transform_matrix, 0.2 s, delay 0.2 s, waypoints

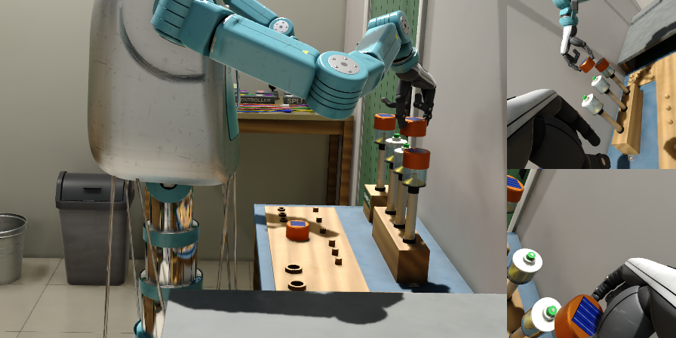R 524 -30 1086, -1 0 -100, 87 50 -1, 33, tips 15 14 124, 15 79 125, 6 44 63. L 343 293 1063, 17 -20 -97, -60 76 -26, 6, tips 15 -32 124, 16 -62 126, 6 -43 74. Base. Camera 133 -1652 1404, 3 97 -26, 100 -2 3
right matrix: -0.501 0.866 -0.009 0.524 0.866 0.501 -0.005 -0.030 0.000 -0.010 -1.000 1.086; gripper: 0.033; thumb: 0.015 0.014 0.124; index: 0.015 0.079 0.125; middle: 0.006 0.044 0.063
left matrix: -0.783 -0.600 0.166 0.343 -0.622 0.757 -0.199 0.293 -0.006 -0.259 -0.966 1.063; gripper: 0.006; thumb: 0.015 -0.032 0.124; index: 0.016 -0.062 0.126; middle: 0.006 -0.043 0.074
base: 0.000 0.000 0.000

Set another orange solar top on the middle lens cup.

right matrix: -0.505 0.863 -0.002 0.536 0.863 0.505 -0.004 -0.027 -0.002 -0.003 -1.000 1.072; gripper: 0.019; thumb: 0.016 0.028 0.122; index: 0.016 0.065 0.123
left matrix: -0.783 -0.600 0.166 0.342 -0.622 0.757 -0.199 0.294 -0.006 -0.259 -0.966 1.063
